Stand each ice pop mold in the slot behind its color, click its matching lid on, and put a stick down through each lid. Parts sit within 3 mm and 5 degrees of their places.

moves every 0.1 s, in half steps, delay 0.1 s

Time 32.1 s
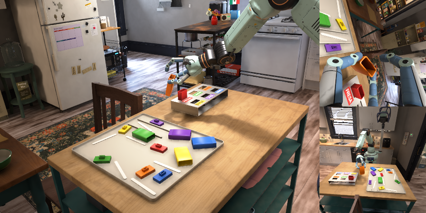C524 R508592543413540528505450586050t500464646i523513644m469519646e596512468

R567482591502524497500
R567482591502524497500
R566484590502522497500
R567484591502522497500
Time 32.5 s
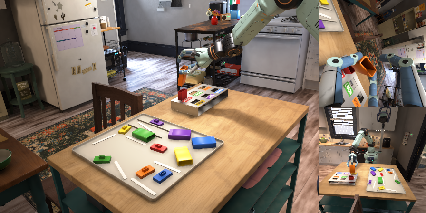C524 R523588563420542543518448584050t500464646i523513644m469519646e602512471

R567484591502520497500
R567486591502520497500
R566500590502518497500m506490498
R564516589504518498500
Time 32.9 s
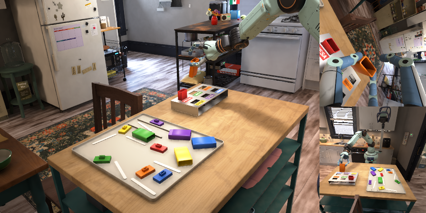C524 R538585583428544554528447580050t500464646i523513644m469519646e607515477

R553550575504516498500
R543574560501514498500
R527576537501510498500
R513560517
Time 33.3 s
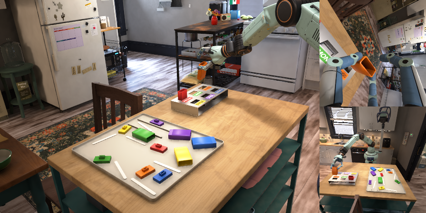C524 R549597598435544562536446576050t500464646i523513644m468518647e610527486

R506542506
R501520503500502500500
R500506500
hold
